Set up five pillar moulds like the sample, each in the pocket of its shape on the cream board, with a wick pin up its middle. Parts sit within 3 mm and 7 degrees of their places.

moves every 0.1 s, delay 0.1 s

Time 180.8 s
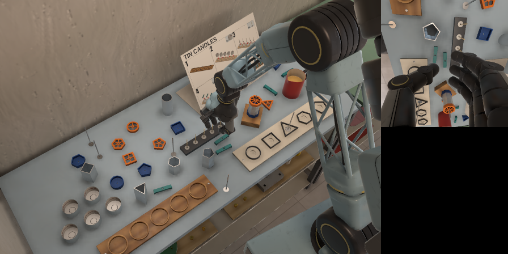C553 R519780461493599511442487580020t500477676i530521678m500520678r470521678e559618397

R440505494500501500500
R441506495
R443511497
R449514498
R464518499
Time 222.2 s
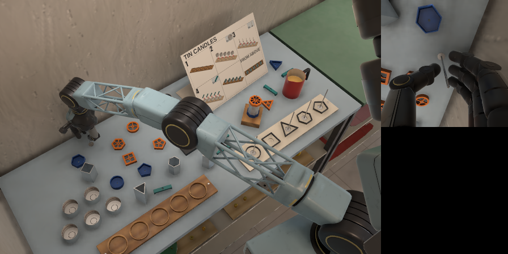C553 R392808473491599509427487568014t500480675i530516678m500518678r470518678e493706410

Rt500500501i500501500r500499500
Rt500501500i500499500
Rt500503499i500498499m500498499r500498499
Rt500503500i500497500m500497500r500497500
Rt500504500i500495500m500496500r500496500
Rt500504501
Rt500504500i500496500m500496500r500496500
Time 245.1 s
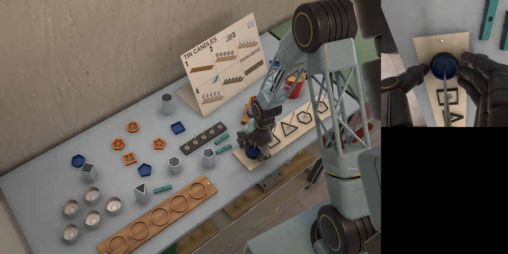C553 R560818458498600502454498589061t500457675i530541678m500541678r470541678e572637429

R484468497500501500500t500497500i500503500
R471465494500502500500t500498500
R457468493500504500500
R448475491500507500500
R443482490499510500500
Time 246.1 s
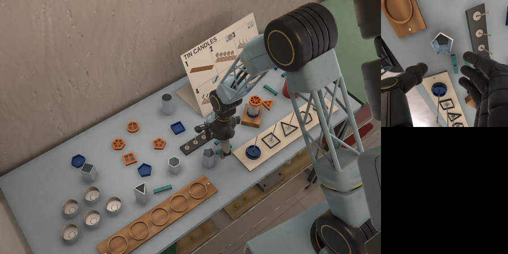C553 R520798451499600501479499598067t500454676i530544678m500544678r470544678e550626406

R440499489499520500500
R441500489500520500500
R441502489500519500500
R441503489500518500500
R441505490500516500500
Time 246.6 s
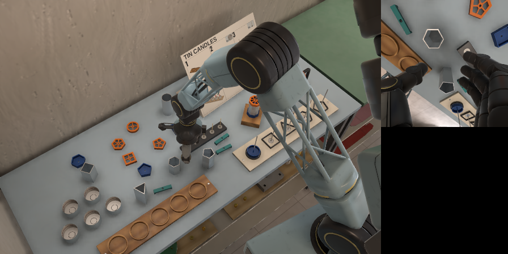C553 R490797446500600500514500599067t500454676i530544678m500544678r470544678e530632396

R441508489500514500500
R443513489500512501500
R445519489500509501500
R453528492500506501500
R462534493
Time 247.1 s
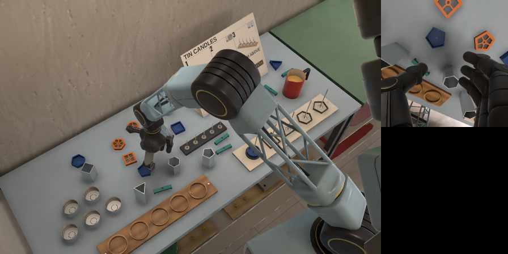C553 R461802441501600499537500593067t500454676i530544678m500544678r470544678e511644389

R477534496501501500500
R490527498
R499515500
hold
R501500500500500501500
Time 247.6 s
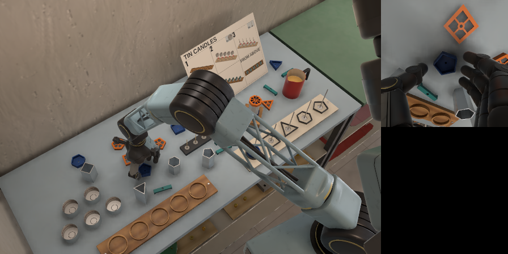C553 R450817439501600500540500592067t500454676i530544678m500544678r470544678e501658389

hold
hold
R501504500t500501500m500499500r500499500
R501508500t500503499i500499500m500498499r500498499
R501512500t500501500m500498500r500498500
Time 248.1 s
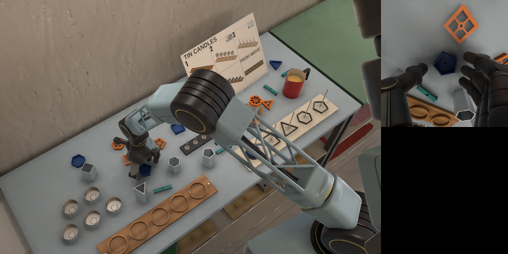C553 R450817439500600500540500592067t500454676i530544678m500544678r470544678e501658389

R500511500t500502500m500499500r500499500
Rt500503500i500498500m500499500r500498500
Rt500500501i500500501r500499500
Rt500503500i500498500m500498500r500498500
R501500500t500501500m500499500
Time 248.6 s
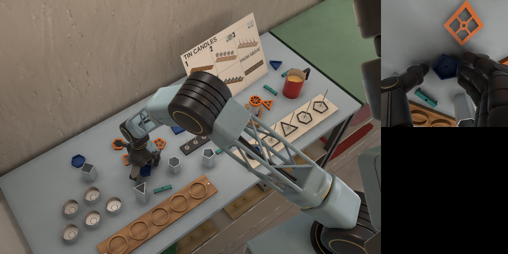C553 R450821439500600500540500592062t500456676i530543678m500542678r470541678e500660390

Rt500505500i500495500m500496500r500495500
Rt500505500i500495500m500495500r500495500
Rt500505500i500495500r500495500
R500500500t500505500i500495500m500495500r500495500
Rt500502500i500499500m500499500r500499500
Rt500503500i500499500m500499500r500499500
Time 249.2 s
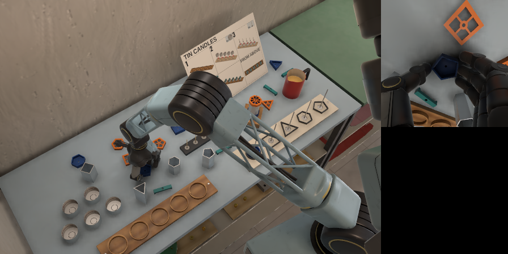C553 R450821439500600500540500592052t500462676i530536678m500537678r470535678e500660391

hold
Rt500504499i500498499m500497499r500498499
hold
Ri500498500r500498500
hold
Rm500496500
R500498500t500502500
R501490500
R503480501
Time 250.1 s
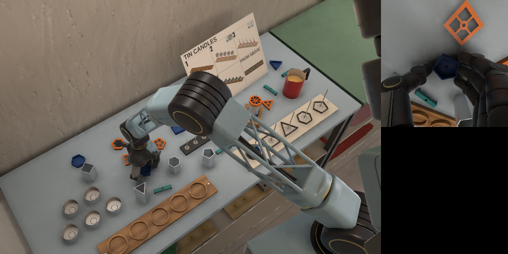C553 R450821439500600500540500592051t500464676i530534678m500538678r470533678e500660390

R512467505
R522459510
R535458515
R543464517
R549472520499499500500
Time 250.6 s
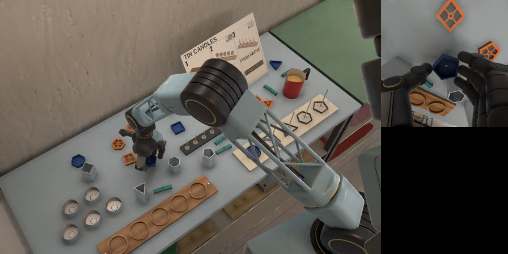C553 R458805442500600500540500592051t500463676i530534678m500537678r470533678e509647389

R552477521499498500500
R554481523500498499500
R554484522500497499500
R555487522500497499500
R556489523500497500500
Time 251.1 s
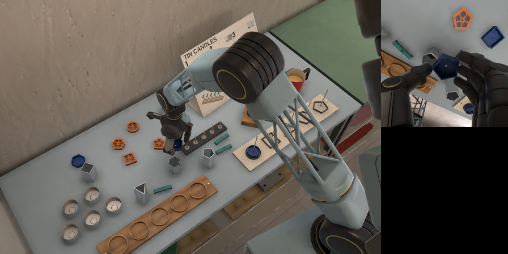C553 R484794452500600500537500593051t500463676i530534678m500537678r470533678e526634394

R556490524500497500500
R555491523499496499500
R556492523499496499500
R556492523500496499500
R556491523500496500500
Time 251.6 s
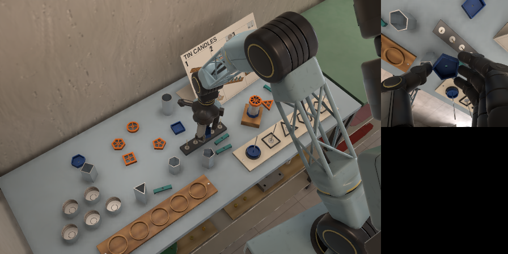C553 R512789463500600500531500595051t500463676i530534678m500537678r470533678e543628402

R555491523500495500500
R556491523500495499500
R556492522500495499500
R555491522500495500500
R556491523500495500500
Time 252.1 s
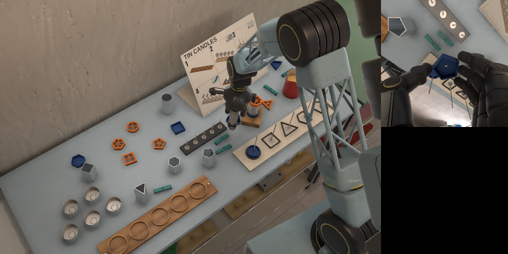C553 R541785474500600500522500597051t500463676i530534678m500537678r470533678e559624408

R557491523500495499500
R556492523500495499500
R555492523500496500500
R556491522500496500500
R556491522500496500500
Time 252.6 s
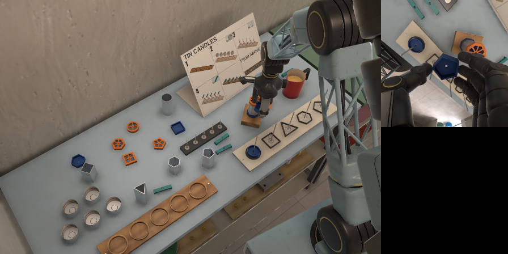C553 R569781485500600500514500599051t500463676i530534678m500537678r470533678e575622413

R555491522500495499500
R555492523500496499500
R555492523500496500500
R556492523500497500500
R556492522501497500500
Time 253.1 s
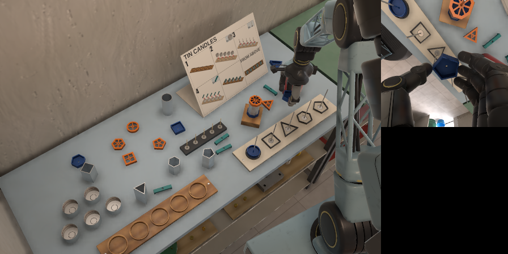C553 R597776496500600499506501600051t500463676i530534678m500537678r470533678e590624417

R556493522501497500500
R555495522500497500500
R556496523500498499500
R556499523500498499500
R554503521
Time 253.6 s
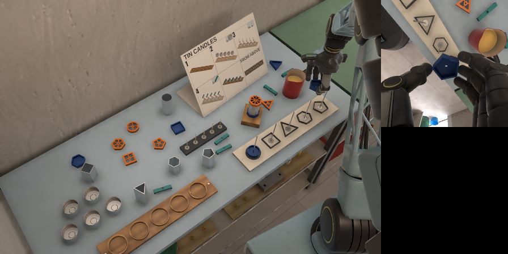C553 R625773507500600499501501600051t500463676i530534678m500537678r470533678e604629423

R549509519
R534515514
R518517508
R506512503
hold
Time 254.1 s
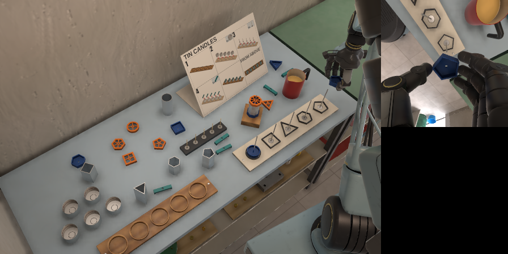C553 R646778515500600499500501600051t500463676i530534678m500537678r470533678e615637431

hold
hold
R499500499
R496502499501499500500
R490506498
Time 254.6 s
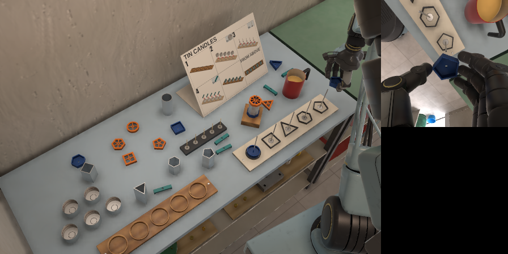C553 R646779515500600500500500600051t500463676i530534678m500537678r470533678e615638431

R486510498501500500500
R486515499501500500500
R490516499501500500500
R496513499
R499509500
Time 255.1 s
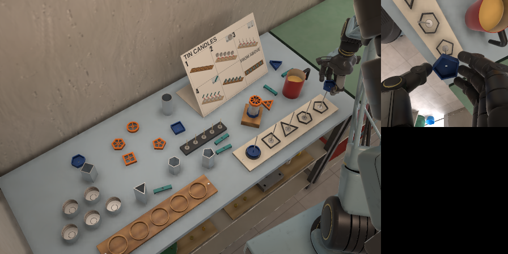C553 R641785515500600501500499600051t500463676i530534678m500537678r470533678e613639433

R500508500m500495499
R500514500
R500522500
R500530500
R500535500
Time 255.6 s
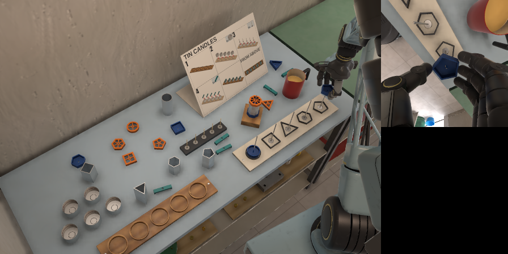C553 R641793515500600501500499600050t500463676i530534678m500537678r470533678e614644437

R500538500
R500539500
R500535500
R500528499
R500517499
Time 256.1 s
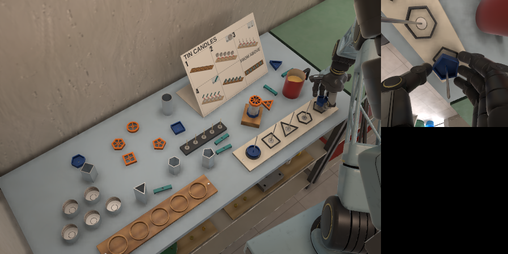C553 R641810515500600501500499600050t500463676i530534678m500537678r470533678e616653444

hold
R500501500
hold
hold
R500502500
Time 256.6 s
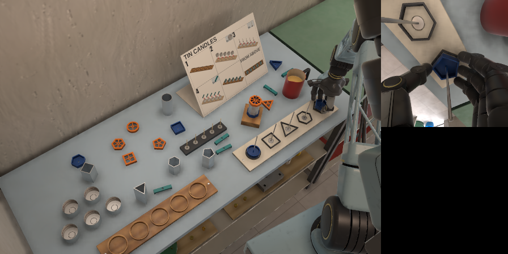C553 R641815515500600502500498600050t500463676i530534678m500537678r470533678e617656445

R500504501
R500506501
R500506501
R500504500
hold
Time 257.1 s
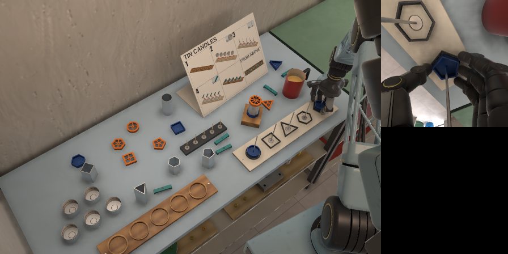C553 R641817515500600501500499600050t500463676i530534678m500537678r470533678e617658446

hold
Rt500502500m500498500
Rt500501500m500499500
Rt500499500i500501500m500501500r500501500
hold
Rt500498500i500502500m500501500r500502500
Rt500498500i500502500m500501500r500502500
Rt500494500i500506500m500505500r500506500
Rt500493500i500506500m500506500r500507500
Rt500495500m500504500
Rt500498500m500501500
Rm500499500r500502500
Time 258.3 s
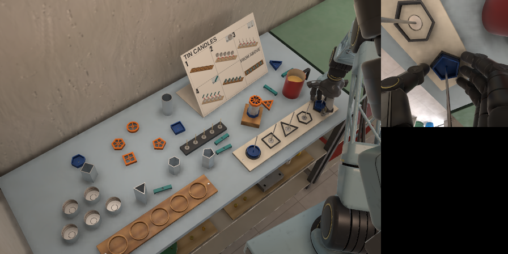C553 R641817515500600502500498600063t500456676i530541678m500543678r470541678e617658446

hold
hold
Rm500499500
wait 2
R500490499
R499479499m500499500
R497465500
R493457499
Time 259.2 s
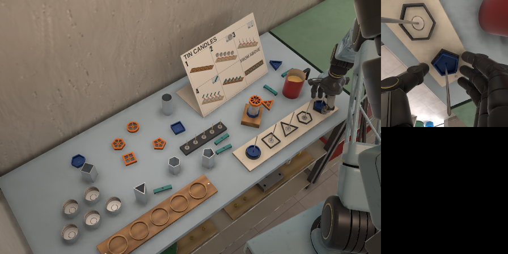C553 R640812515500600502500498600062t500456676i530541678m500542678r470541678e617655445

R487450498
R479448497
R469452495499502500500
R461459494499503500500
R454467493499504500500
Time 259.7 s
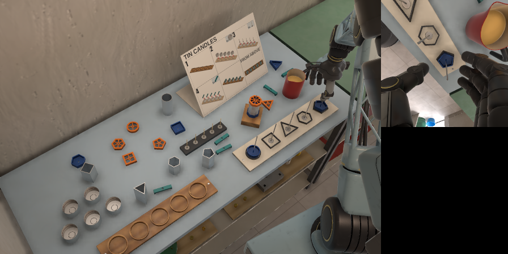C553 R630788514500600502501498600062t500456676i530541678m500541678r470541678e609640434

R450474491499506500500
R447482491499508500500
R444488491499510501500
R443493491500511501500
R443496490500512500500
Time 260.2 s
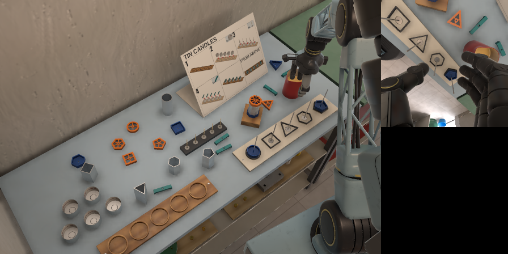C553 R604777510500600501514499599062t500456676i530541678m500541678r470541678e593631426

R443499490500513500500
R442501491499514500500
R444502491499515500500
R443502490500516501500
R443502490500516501500
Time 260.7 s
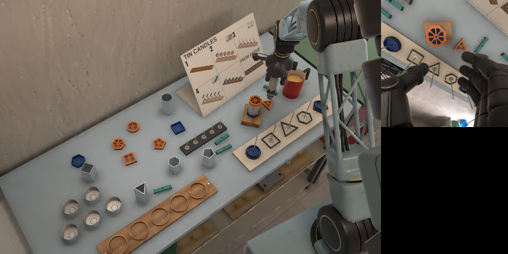C553 R576777505501600501538499592062t500456676i530541678m500541678r470541678e576629422

R443502490500516500500
R443503491500516500500
R443503490500516500500
R443502490500516500500
R443502490500516500500
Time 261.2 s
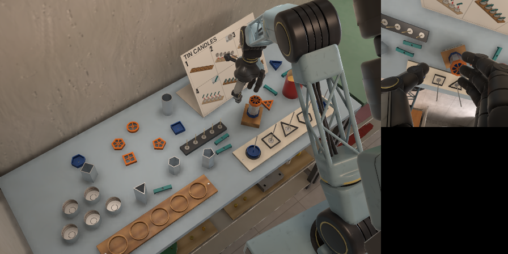C553 R547779501501600500563499578062t500456676i530541678m500541678r470541678e558631417

R442503490500515501500
R443505490500514501500
R444506491500512500500
R444509490500511500500
R445514490500510500500
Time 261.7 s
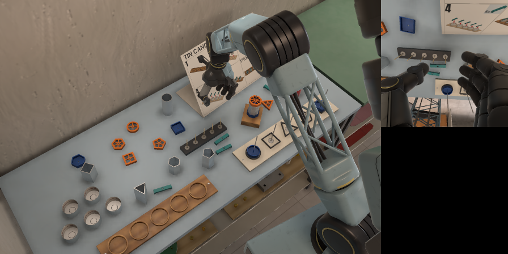C553 R515781496501600500581499558062t500456676i530541678m500541678r470541678e538638411

R447518491500508501500
R449524491500506501500
R452529492500505501500
R458537492500503500500
R465543494500502500500
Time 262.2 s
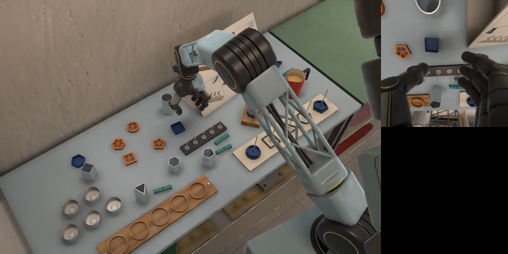C553 R492792492500600499587500549062t500456676i530541678m500541678r470541678e525647411

R476548496
R485548497501500501500
R493539499
R498528499
R501514500
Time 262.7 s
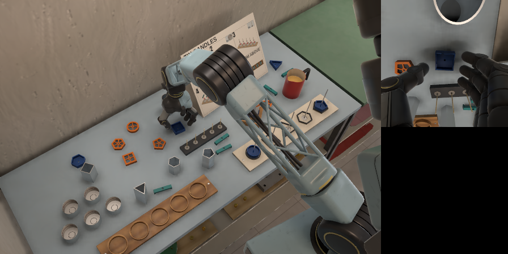C553 R482814491501600500588500548062t500456676i530541678m500541678r470541678e515663415

hold
hold
R500499500
hold
R500502500t500503500i500497500m500497500r500497500
R501506500i500499500m500498500r500498500
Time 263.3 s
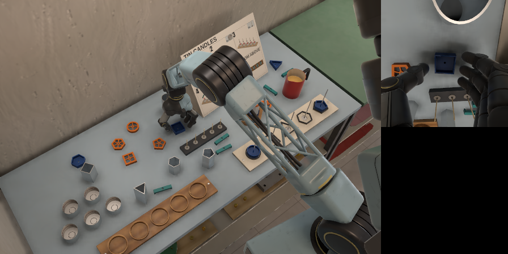C553 R483816491500600500587500548062t500456676i530541678m500541678r470541678e515665416

R501510500t500501500r500499500
R501512500t500502500i500499500m500499500r500499500
R500510500t500503499i500498500m500498499r500498500
Rt500501500i500499500m500499500r500499500
Rt500501500i500499500m500499500r500499500
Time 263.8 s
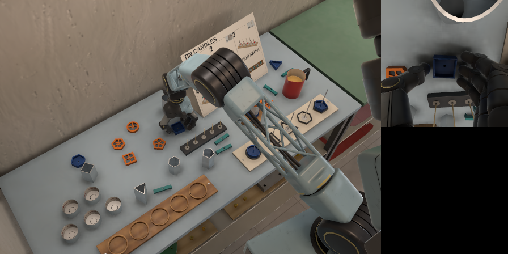C553 R483821491500600500587500549056t500459676i530539678m500539678r470539678e514668418

hold
Rt500503500i500497500m500497500r500496500
Rt500505500i500495500m500495500r500495500
Rt500505500m500495500r500495500
Rt500505500i500495500m500495500r500495500
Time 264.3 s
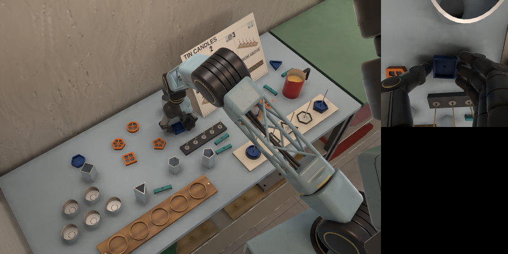C553 R483821491500600500587500548050t500462676i530536678m500535678r470535678e514668418

Rt500501500i500499500m500499500r500499500
Rt500503500i500499500m500498500r500498500
hold
Rt500503500i500499500
Rt500503499i500498500m500497499r500499500
Rt500503499r500499500
Rm500496499
R501498500r500499500
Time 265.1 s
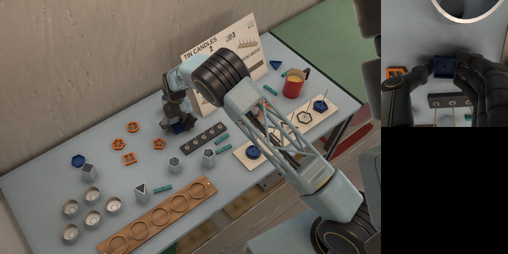C553 R483821491500600500587500548044t500466676i530532678m500533678r470531678e514668418

R502490500
R505480500
R515468498500499500500
R527462496500497500500
R539459495500493500500
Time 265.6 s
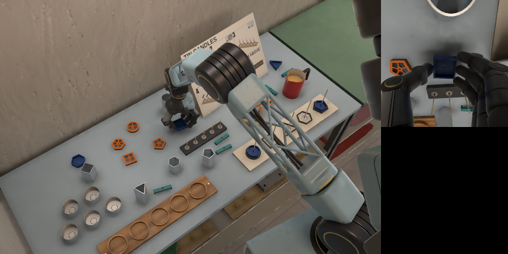C553 R488810490500600501587500550044t500466676i530532678m500533678r470531678e518658415

R546463494499488500500
R551468493499481499500
R553472493499476499500
R553475493499472499500
R552478494499469500500
